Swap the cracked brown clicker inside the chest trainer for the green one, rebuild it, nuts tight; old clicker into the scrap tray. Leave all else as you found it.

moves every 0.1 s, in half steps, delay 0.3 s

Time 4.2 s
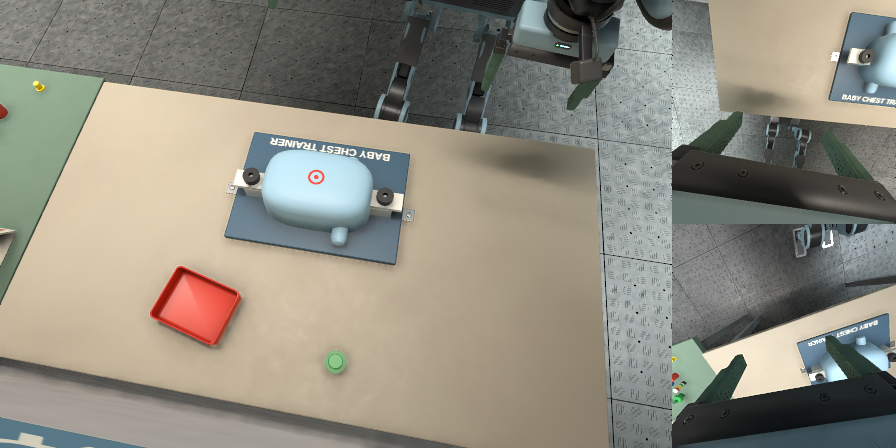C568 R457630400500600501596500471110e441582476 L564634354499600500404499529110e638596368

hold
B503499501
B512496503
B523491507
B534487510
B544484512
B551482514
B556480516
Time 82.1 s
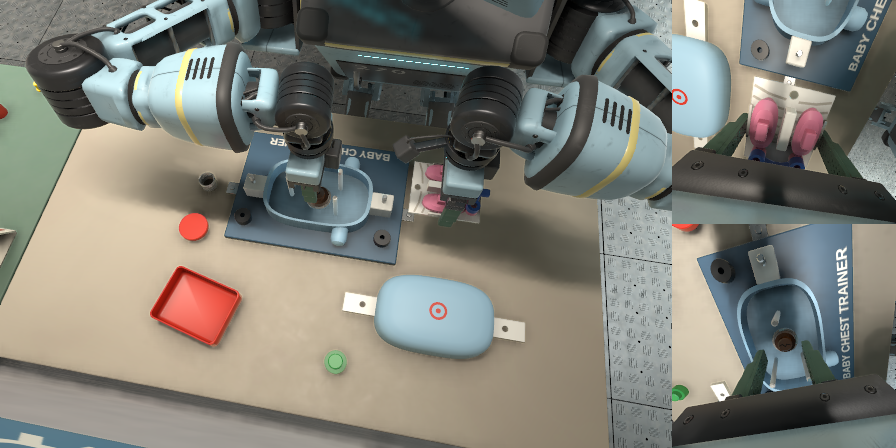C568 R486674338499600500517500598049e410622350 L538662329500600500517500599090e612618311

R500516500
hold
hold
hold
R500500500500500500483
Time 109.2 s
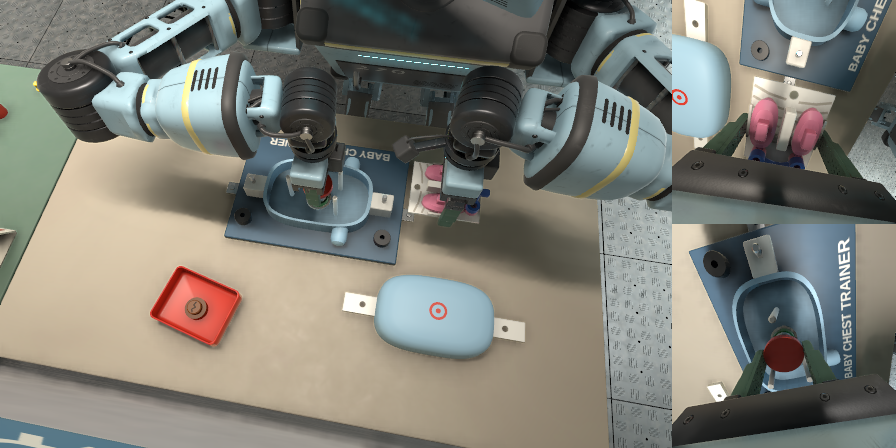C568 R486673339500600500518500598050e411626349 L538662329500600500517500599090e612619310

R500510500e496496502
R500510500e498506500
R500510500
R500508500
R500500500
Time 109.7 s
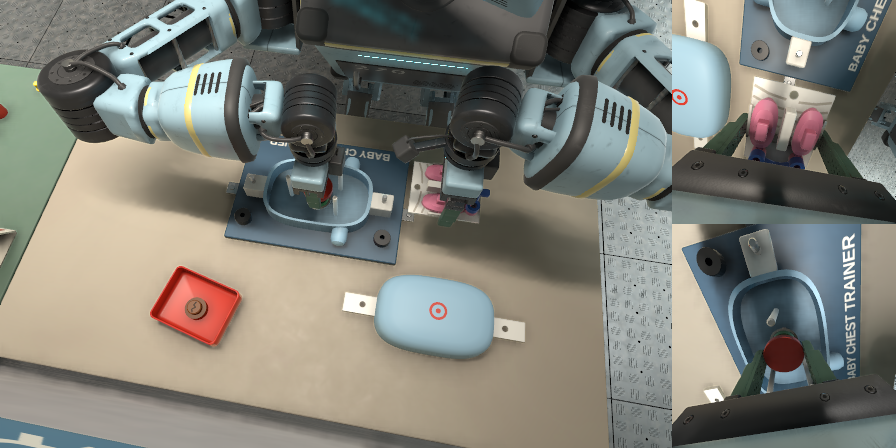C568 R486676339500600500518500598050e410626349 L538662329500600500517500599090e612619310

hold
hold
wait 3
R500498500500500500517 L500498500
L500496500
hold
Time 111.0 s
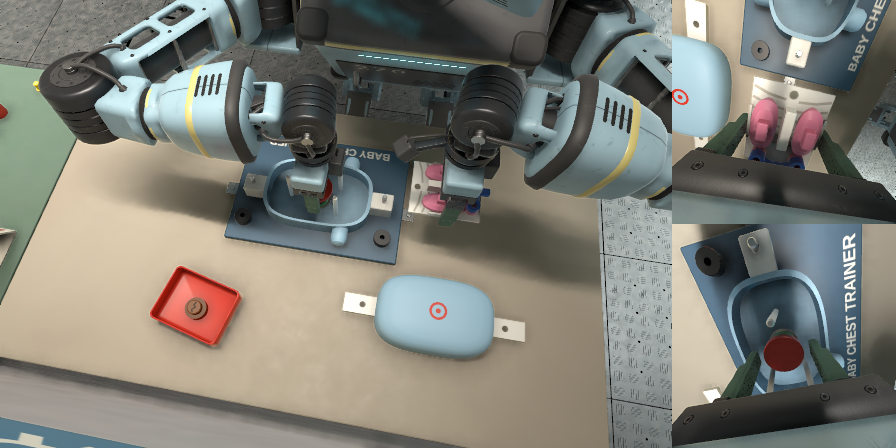C568 R486675339500600500518500598067e410626349 L538662329500600500517500599090e612618311

R436466498 L474500504
R421488497 L449502510
R413500496 L421502515
R413500496e450512575 L405500516
R415500497e456510574 L399498519
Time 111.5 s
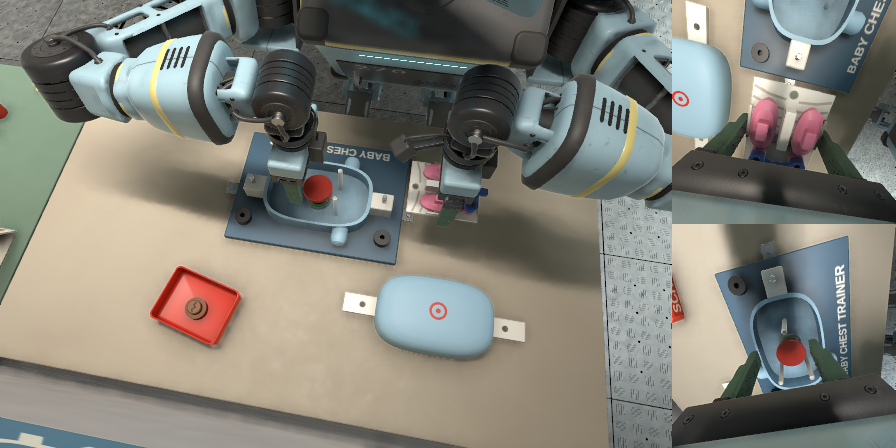C568 R476665338500600500518500598067e401623360 L535662329500600500517500599090e606618309

R415500497e462512574 L399498519
R415500495e468512571 L399500519
R415500495 L399500517
R421500497 L403500516
R432500498 L413502516e420492527
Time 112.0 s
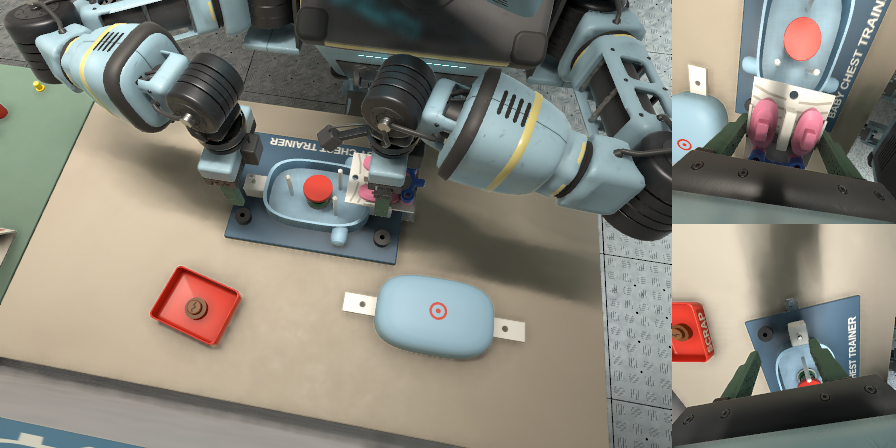C568 R452665337501600500518500598067e389627381 L508662334500600501517499599090e577616309

R446500497 L441516511
R460500497 L470528505
R480500498 L490522501
L498508500
L500500500
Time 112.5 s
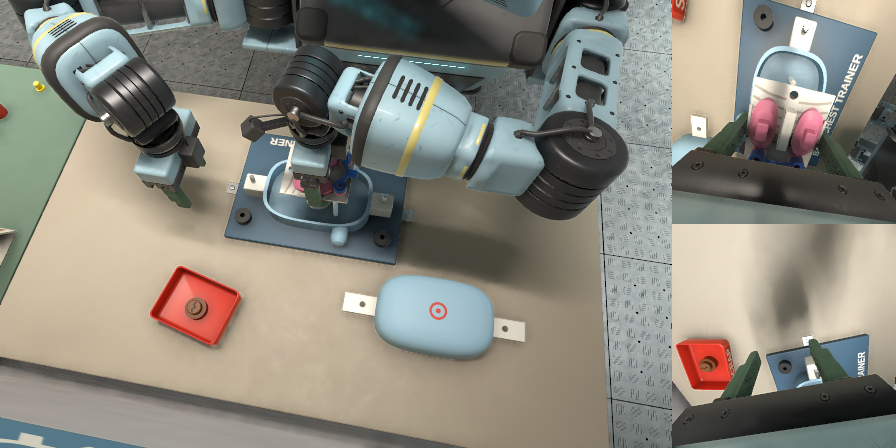C568 R433665336501600500518500598067e385630393 L486665338501600500517500599090e559616315

hold
hold
R500500500
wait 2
L500502500
L502506498
L502508498
L500508500
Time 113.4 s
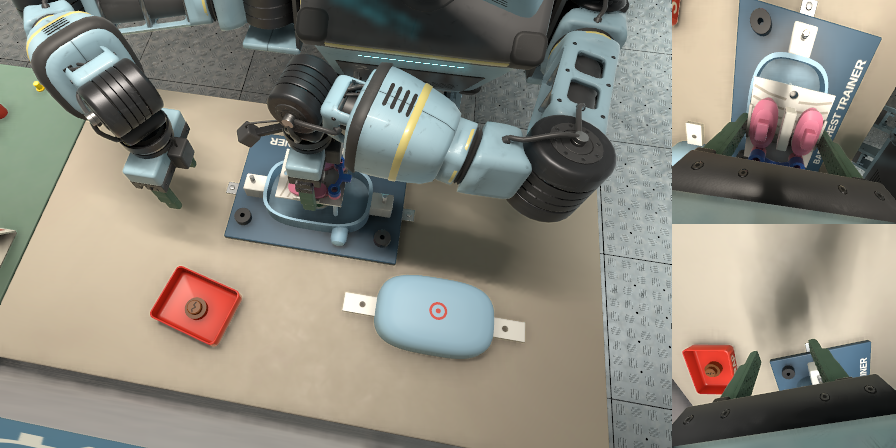C568 R432665336500600500518500598067e385630394 L486667338500600500517500599090e559617315

L500510500
L500510500
L500508500
L500508500
L500508500
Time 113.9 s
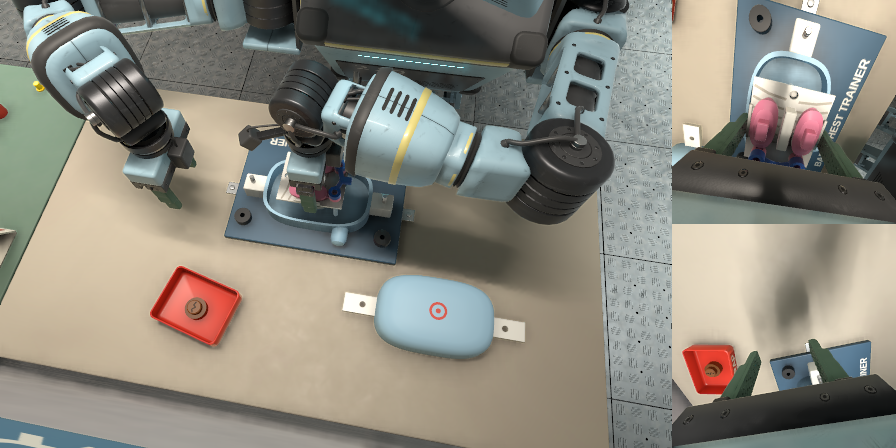C568 R432665336500600500518500598067e385630394 L486669337500600500517500599090e559619314

L500508500
L500510500
L500510500
L500508500
L500508500
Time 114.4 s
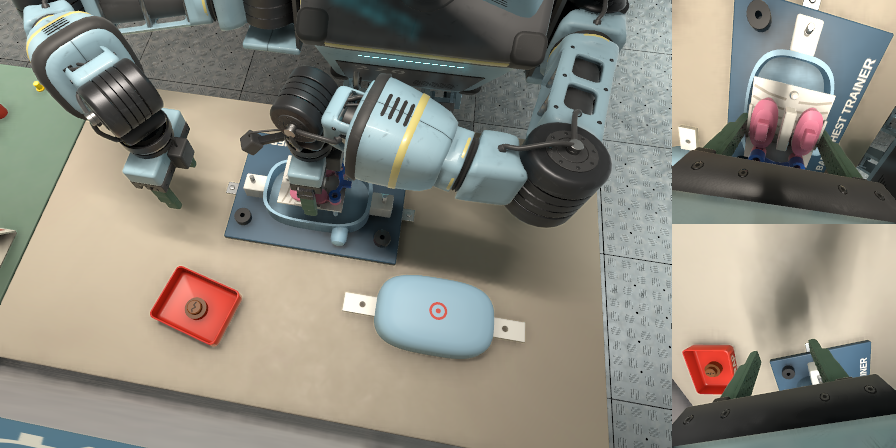C568 R432665336500600500518500598067e385630394 L486672337500600500517500599090e559620314

L500510500
L500510500
L500506502
L500500500
hold
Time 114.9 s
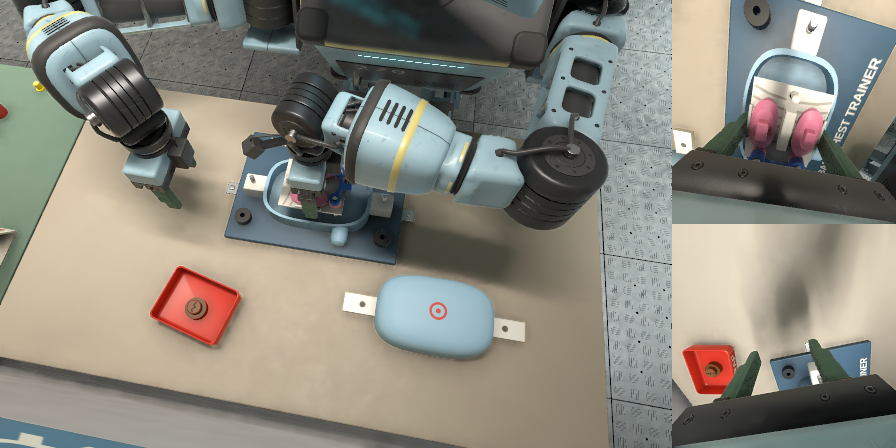C568 R432665336500600500518500598067e385630394 L486675337500600500517500599090e559622314

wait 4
R500498500500500500479 L500498502500500500514
hold
R500498500 L500498500
R502498498 L500494500
R515500491 L500472500
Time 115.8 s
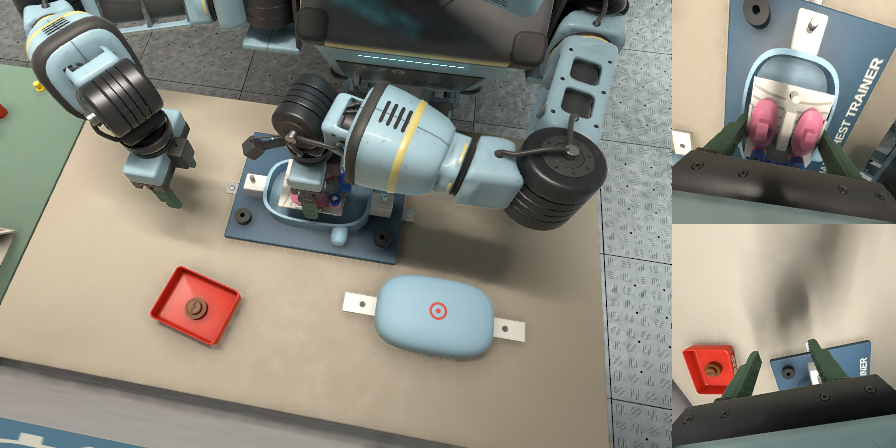C568 R432665336500600500518500598051e385630394 L486675338500600500517500599102e559621314

R530502481 L506452495
R547502468 L532452477
R563500458 L560460457
R568500454 L577478443
R568500454 L585494438e592500478
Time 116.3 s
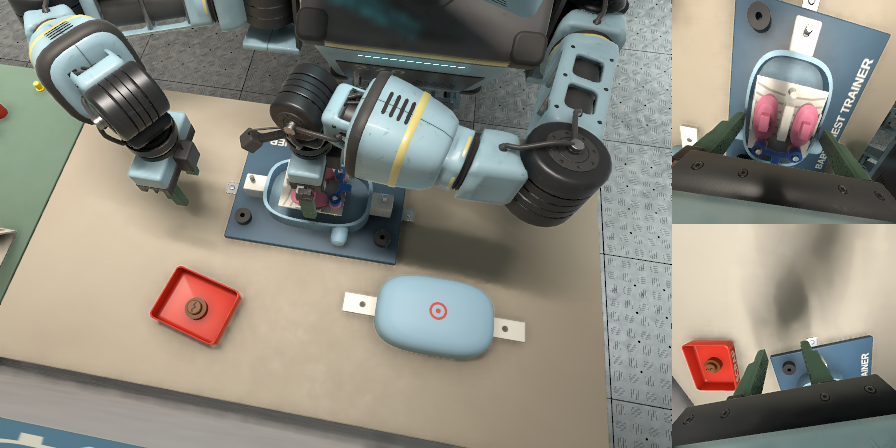C568 R436665333500600500518500598046e387629386 L487667337500600500517500599104e562618313

R568498456e540486426 L587500438e597500484
R568498456e542488430 L587500438
R568498456e546492432 L587502438
R568500454e549492436 L587502438
R568498454e555490437 L587500438
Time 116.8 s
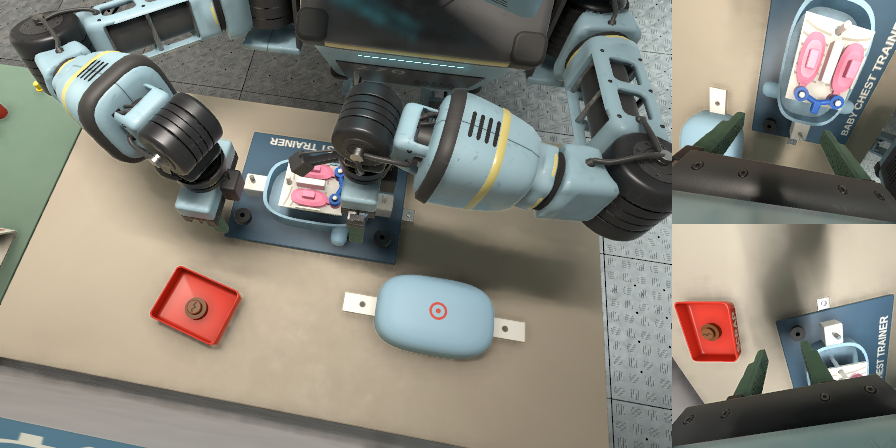C568 R455664320500600500518500598046e397627365 L509663321500600500517500599104e587618308

R568498456e557492441 L587498438
R568498456e559494445 L587498436
R568500456500498500500e562492448 L587500436
R568500456 L589500436
R566500456 L587500438
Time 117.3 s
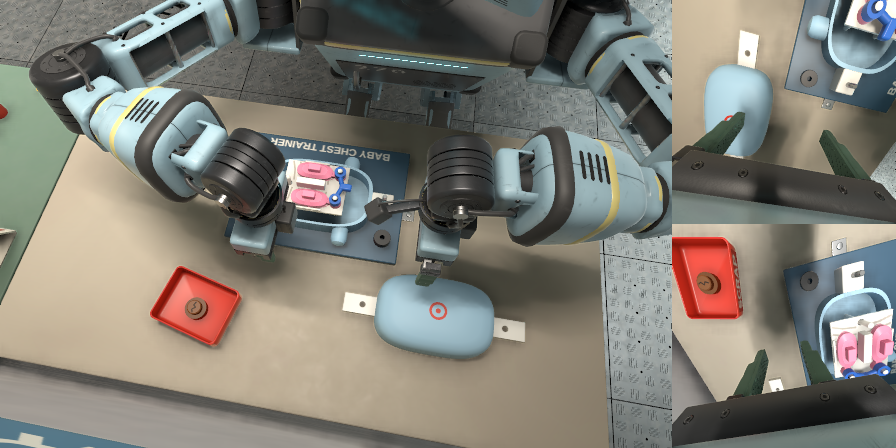C568 R474664308500600500518500598046e412624348 L533663304500600500517500599104e611621310

R566506456 L587500438
R563514458 L583504439
R547538468 L574528445
R530558479 L560552457
R513558489 L534562475
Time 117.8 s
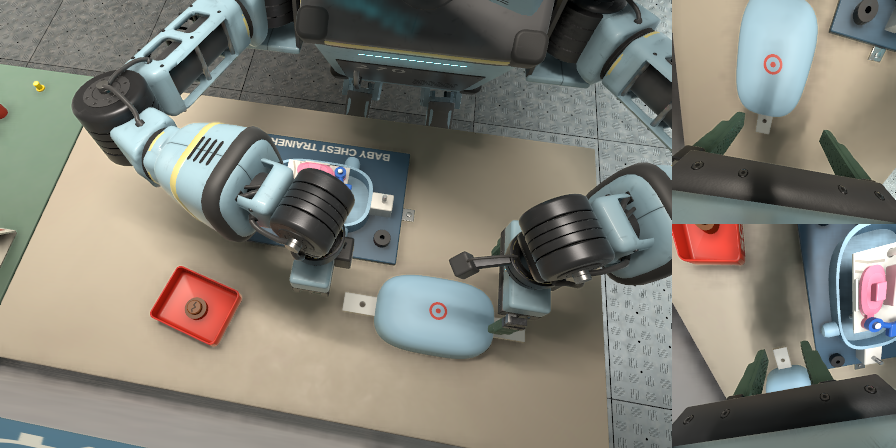C568 R493665296500600500517500599046e431624336 L558664286500600500517500599104e629625316

R504544496e500516498 L511558491e510520505
R500522500 L500536500
L500512500
L500500500
R500500500
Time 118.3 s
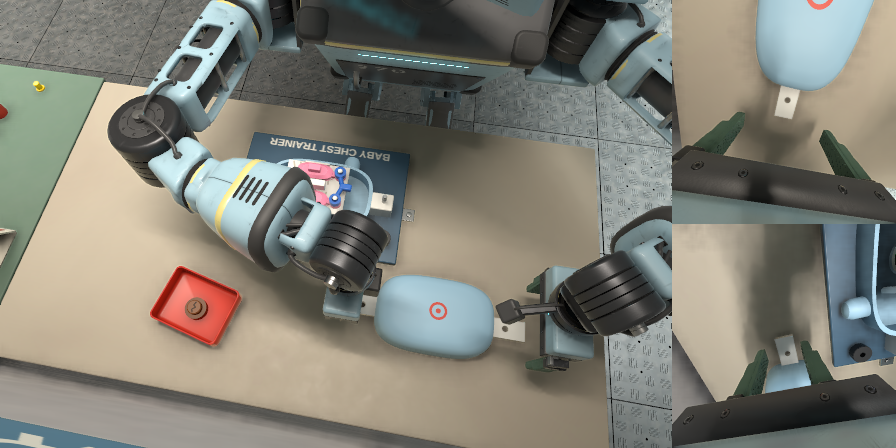C568 R499678292500600500517500599046e434630333 L569678278500600500517500599104e634631318

hold
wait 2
R500522500 L500522500500502500460
R498544500 L500544500500502500460
R498546500 L500546500500500500460
R500534500 L500534498500500500460
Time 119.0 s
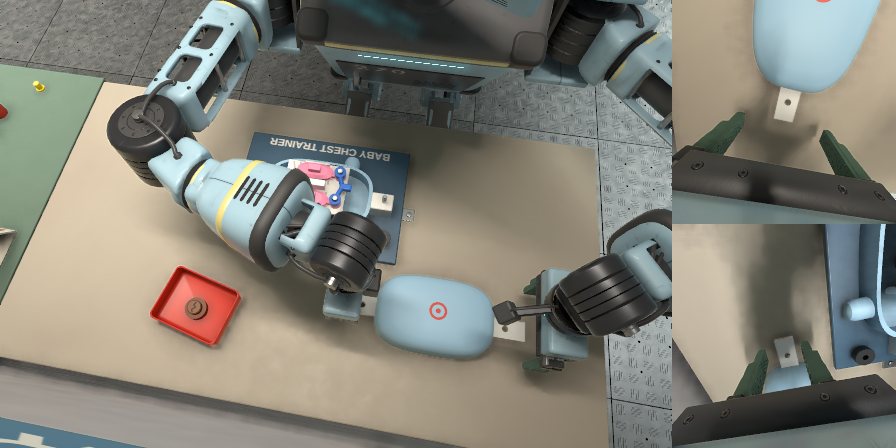C568 R499678292500600500517500599046e434631333 L569678278500600500517500599104e634632318

R500518500 L500518500500500502472
R500506500
hold
hold
R500500500500500500481 L500500500500500498481
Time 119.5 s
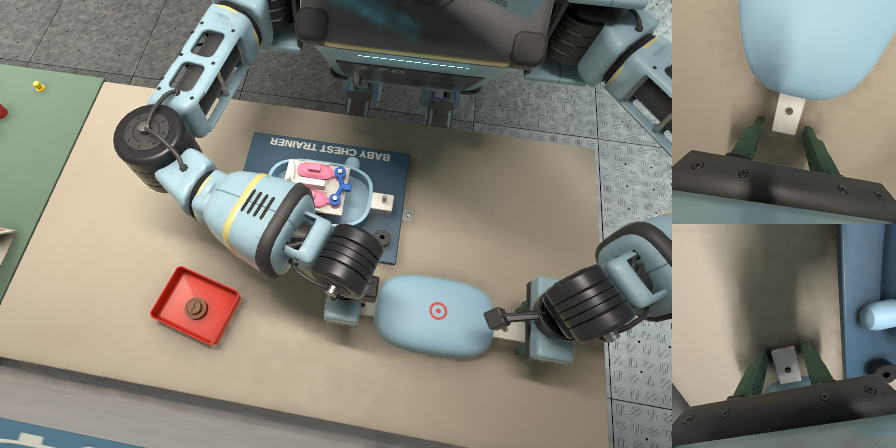C568 R498687292500600500517500599046e434635333 L569687278500600500517500598046e635635319

hold
L500500500500500500500
hold
R500496500 L500496500500500500496
R500474500500500500496 L500476500
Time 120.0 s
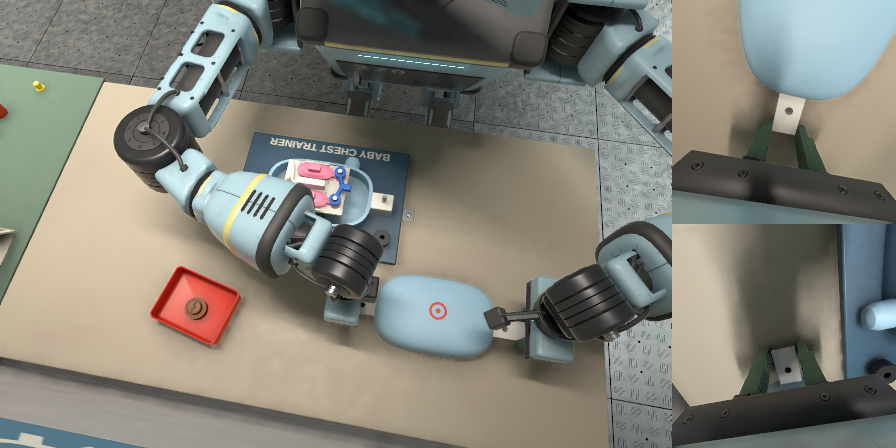C568 R498687292500600500517500599031e434635333 L569687278500600500517500598031e635635319

R500446500 L500448500
R500420500e502454502 L502422500e496462498
R496406504 L498406504e494456499
R484412519 L484412519e486456495
R465430539 L467430537
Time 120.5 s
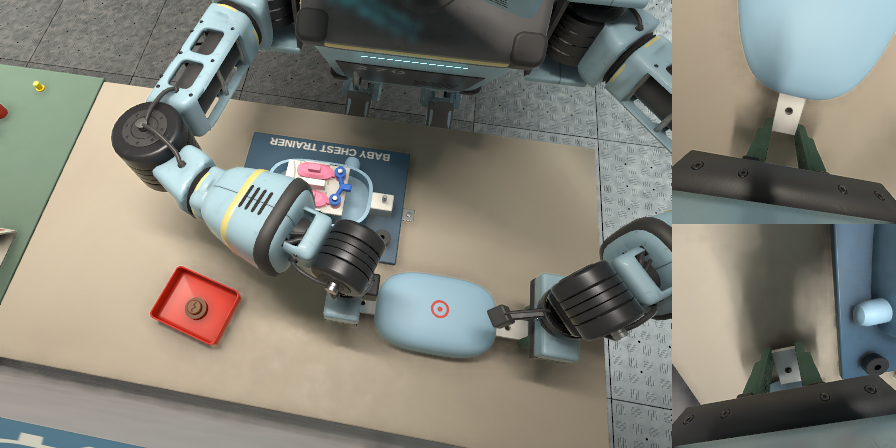C568 R499679292500600500517500599031e434629333 L569680278500600500517500598031e634631318

R447458557 L449460557
R436488572 L438490572
R430500576 L434500576
R430500576 L432502576
R430500576e423502565 L433502578e452484484
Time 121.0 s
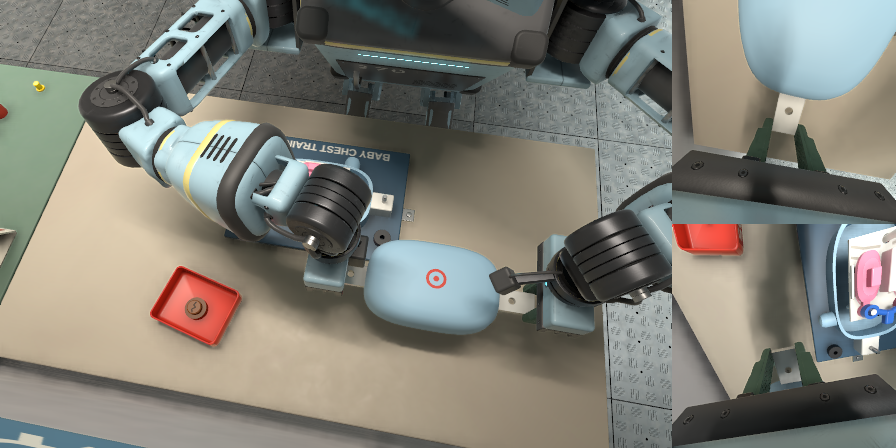C568 R490661302500600500517500599031e422622341 L560662288500600499517501598031e629623316

R431502578 L435504578
R429500579 L433502578
R428500577 L432502576
R428502577 L434502576
R430504576 L436506576
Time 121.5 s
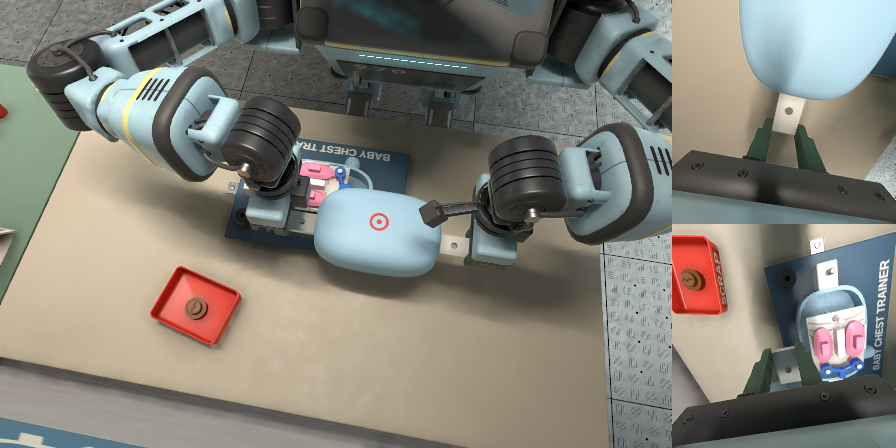C568 R471662323500600499517501599031e402624358 L541661309500600500517500599031e615620311

R438514568 L444516567e431490492
R449524555 L455526554e437498495
R469536531 L475536530e467510495
R487540509 L493542509
R496526500 L504528500
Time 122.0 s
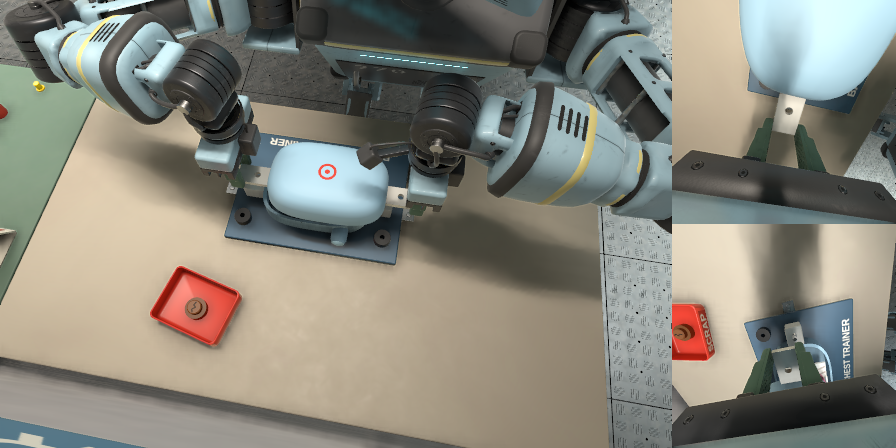C568 R453664342500600499517501599031e388628382 L523663329500600500517500599031e596617308

L504512500
R498502500
L504502500
hold
hold
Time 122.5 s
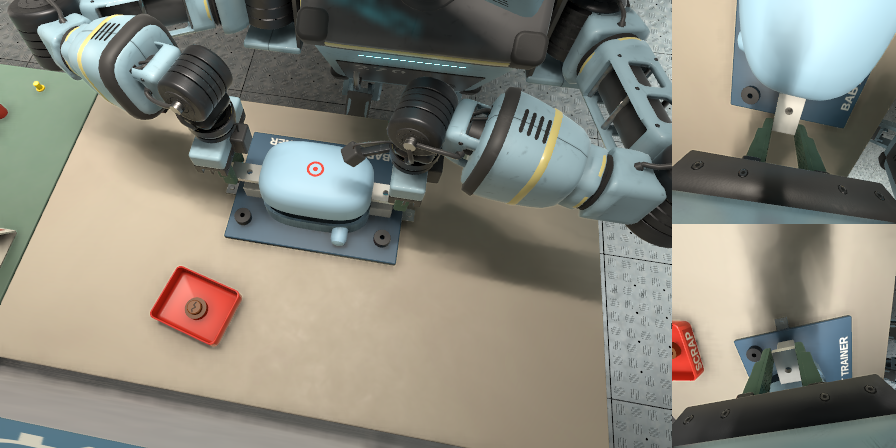C568 R451670345500600500517500599031e387630385 L521670331499600500517500599031e594620308

hold
R496502498 L502504500
R498508498 L502508498
R498512498 L502512498
R498512498 L502512498
R498512498 L502512500
R498512498 L504514500
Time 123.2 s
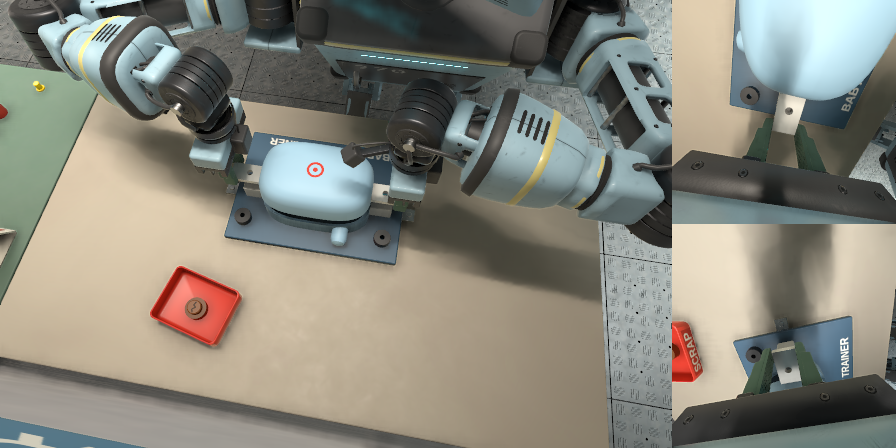C568 R451671345500600500517500598031e387630385 L521671331500600500517500599031e594620307

R498512500 L504514500
R498512500 L504514500
R498512498 L502512500
R498512498 L502512500
R498512498 L502514500
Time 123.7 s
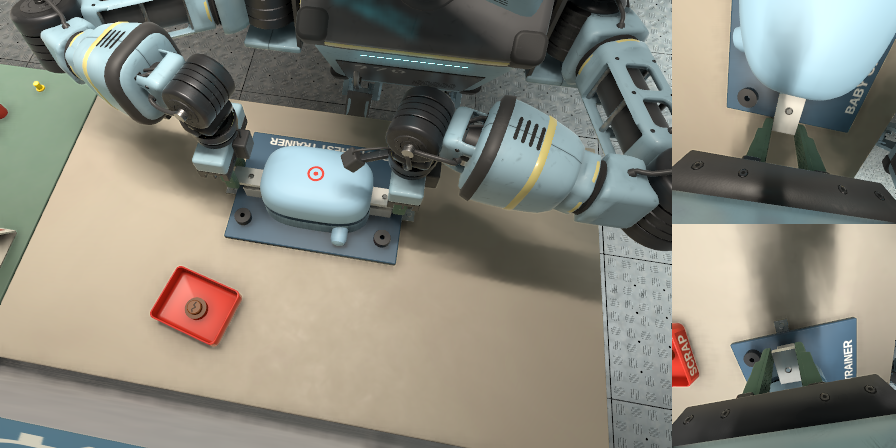C568 R451674345500600500517500598031e387632385 L521674331499600500517500599031e594623307

R498514498 L502514500
R498510498 L504510500
hold
R498500500 L502500500
hold
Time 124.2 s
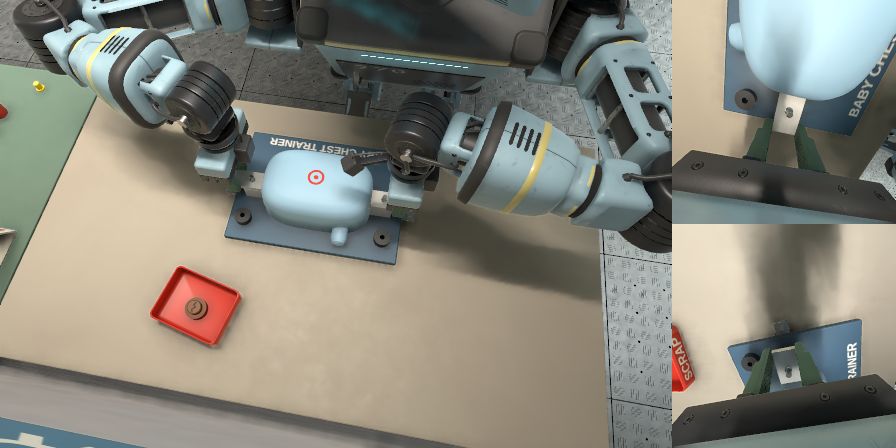C568 R451676345501600500517500599031e387633386 L521676331500600500517500599031e594624307

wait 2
R500500498
hold
R498500498500500502515 L502500500500500500515
hold
L502498500
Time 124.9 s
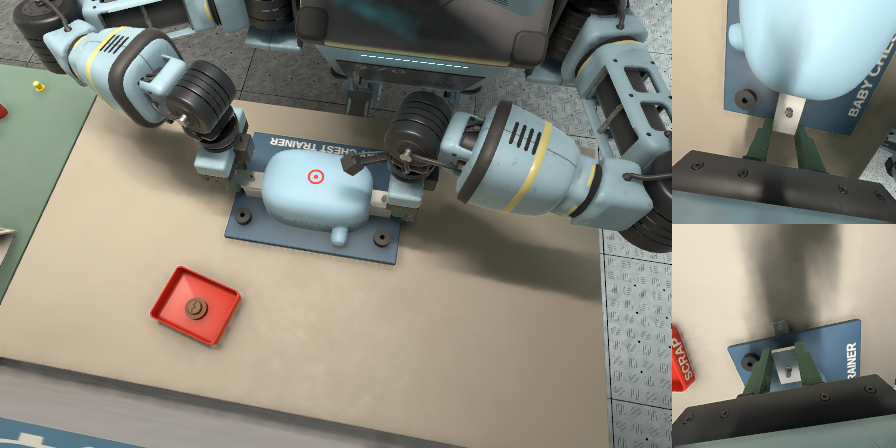C568 R451676345500600500517500599031e387633386 L521676331500600500517500599031e594624307

hold
R501488494 L497490494
R501470486 L493472487
R503470462 L483470467
R506486429 L470486436
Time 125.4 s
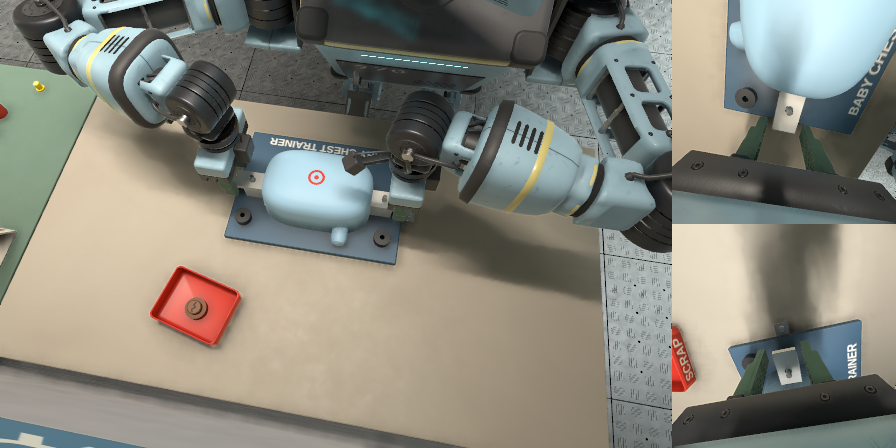C568 R451676345500600500517500598046e387633385 L521675331500600500517500599046e595623307

R505510423 L468510431
R502536452 L480534456
R500538482 L490536481
R500518496 L495518494498500500500
hold
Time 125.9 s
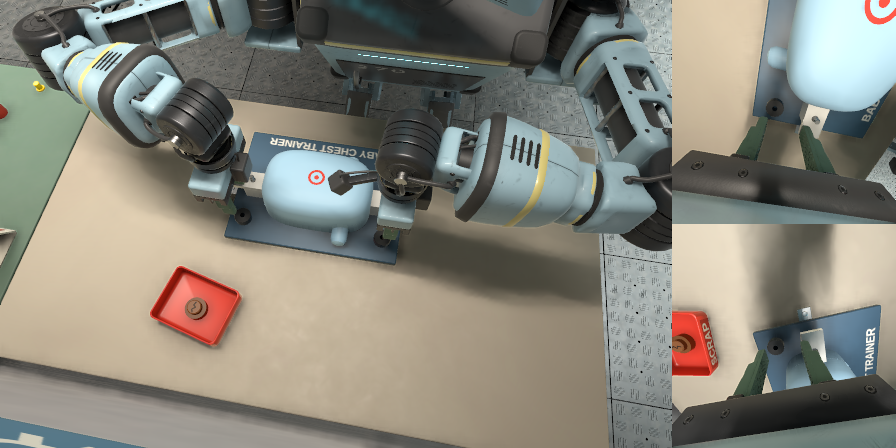C568 R452673330500600500517500599046e391633375 L516673318500600501517499599046e591625307

hold
hold
hold
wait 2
R500514500 L502514500
R500526500 L502528502
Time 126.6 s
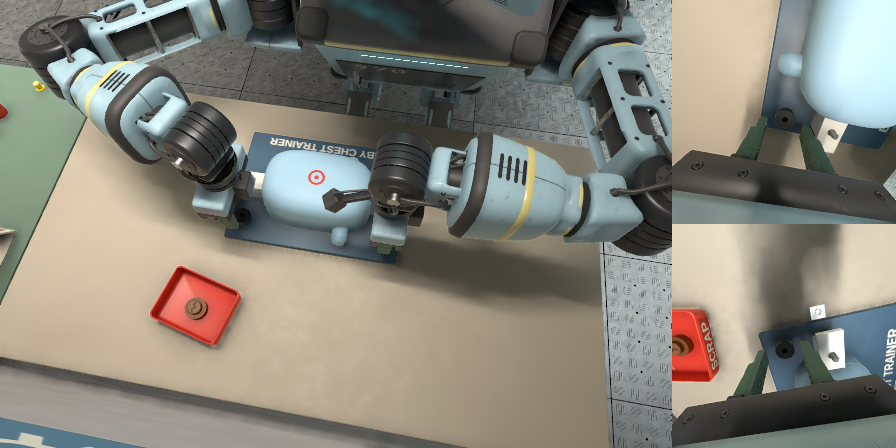C568 R452677329500600500517500599046e391635375 L515677317500600500517500599046e591626307

R500528500 L500530502e498506500
R500520500 L498520500e498502500
R500510500 L500512500
hold
R500500500
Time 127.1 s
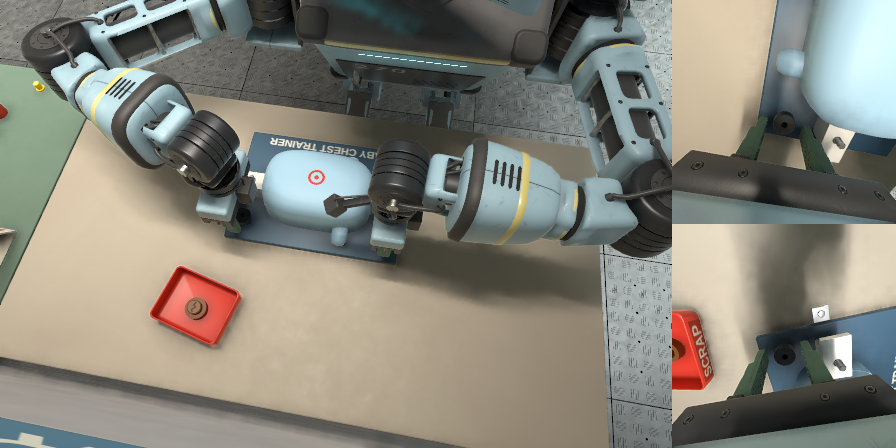C568 R452682329500600500517500599046e391636375 L515682317500600500517500599046e591628306

hold
R500500500500500500473 L500498500500500500473
hold
hold
hold
R500496500 L500496500
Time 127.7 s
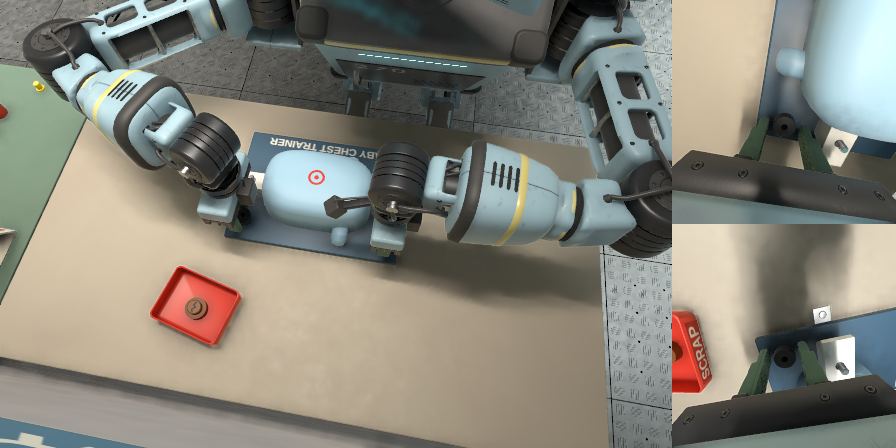C568 R452683329500600500517500598029e391637375 L515683317500600500517500599029e591628306

R500472500500496500500 L500474500500494500500
R502446500500490500500 L500448500500488500500
R503434508500482500500e502470496 L501432506500482500500
R505436514502474500500e500470498 L501434516500476500500
R506458518502470500500e500482500 L500456522500470500500
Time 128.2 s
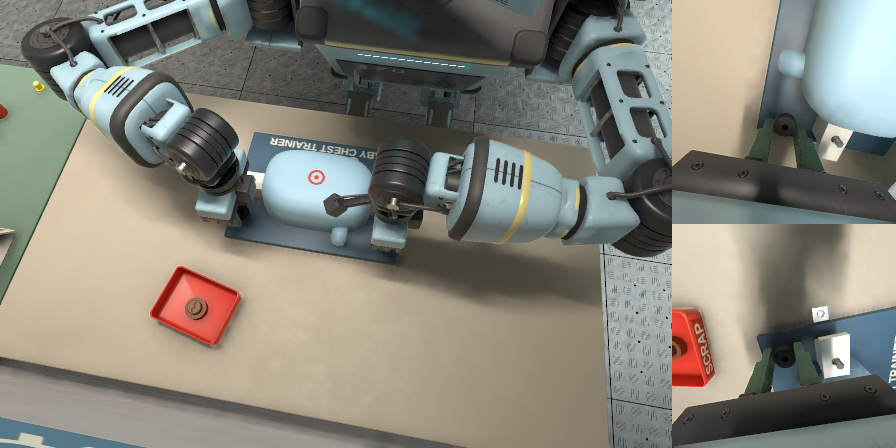C568 R452677329500600500514500599028e391635374 L515677317500600500513500599028e591625307

R506482520500466500500e500490504 L500480522500466500500
R508496521500464500500 L502496526500466500500
R508500523500466500500 L502500528500466500500
R508502525500464500500 L503502530500464500500
R508500523500464500500 L501500530500464500500
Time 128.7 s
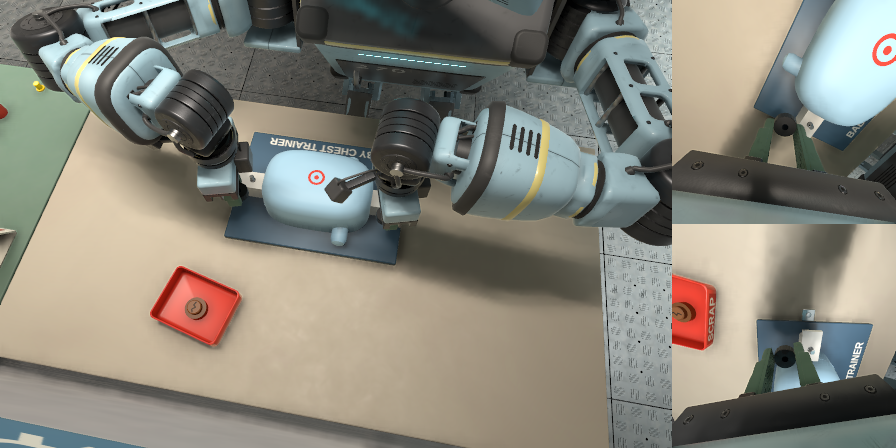C568 R453667334500600500484500599028e391630375 L515666323500600500484500599028e591618308

R510500525502464500500 L501500530500464500500
R508502525502466500500 L503502530500466500500
R506506520500474500500 L502508524500472500500e494492503
R505510514500482500500 L501512516500482500500e494494503
R503508506500490500500 L501508508502490500500
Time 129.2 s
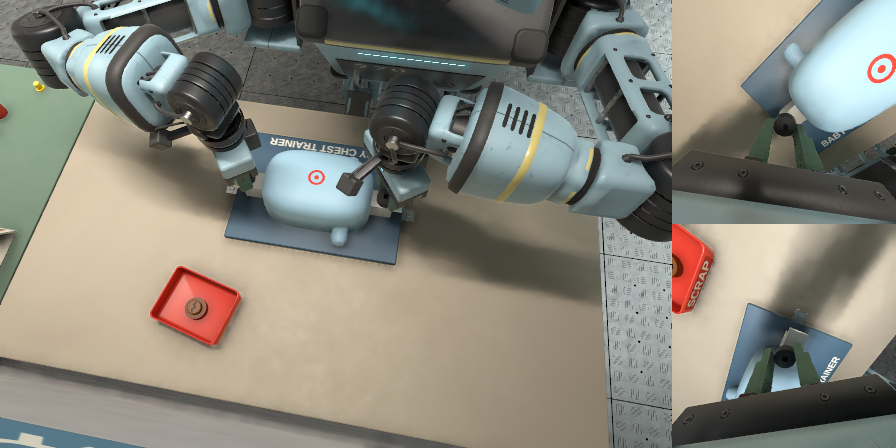C568 R456667341500600500452500588028e390631377 L516667331500600500452500588028e589616308

L500502502
L500500500500500500500
R500500500
L500500500
hold
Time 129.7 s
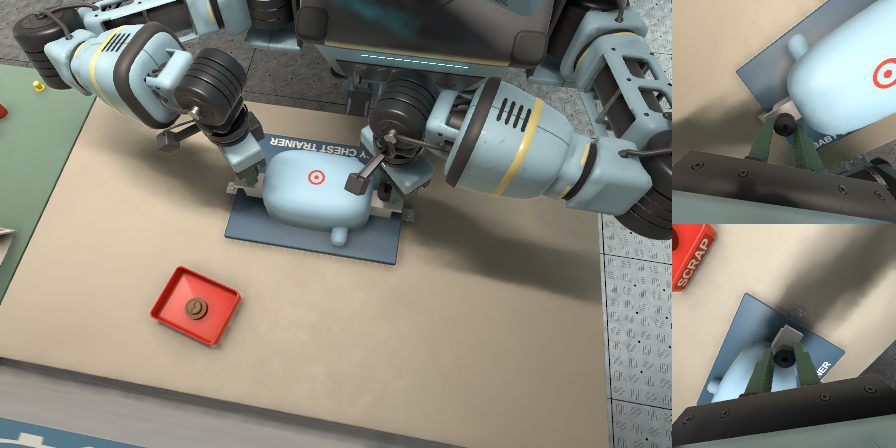C568 R456669343500600500444500583028e390632377 L516668333500600500444500583028e589615308

hold
R500502500 L500502500
R500506498 L498506500
R498508498 L498508500
R498508498 L500508500
R500508500 L500508500
R500508500 L500508500
